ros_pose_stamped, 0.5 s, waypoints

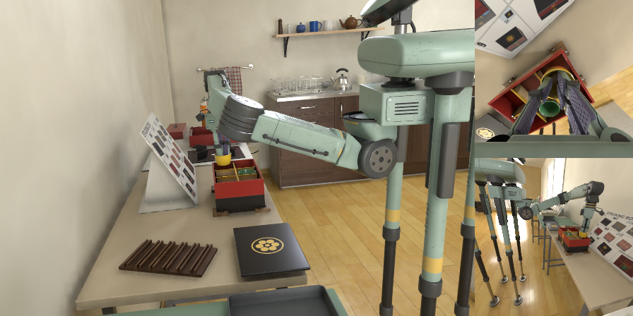R 642 -257 944, 0 0 -100, -46 -89 0, 17. Base. Camera 506 981 1290, 6 -96 -28, -100 -5 -7
pose: {position: {x: 0.6417, y: -0.2573, z: 0.9443}, orientation: {x: 0.972, y: -0.235, z: -0.002, w: 0.001}}
gripper: {position: 0.0168}
base: {forward: 0.0000, left: 0.0000, turn_left: 0.000}

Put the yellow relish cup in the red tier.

pose: {position: {x: 0.6422, y: -0.2568, z: 0.9196}, orientation: {x: 0.974, y: -0.229, z: 0.000, w: 0.000}}
gripper: {position: 0.0175}
base: {forward: 0.0002, left: 0.0002, turn_left: 0.000}
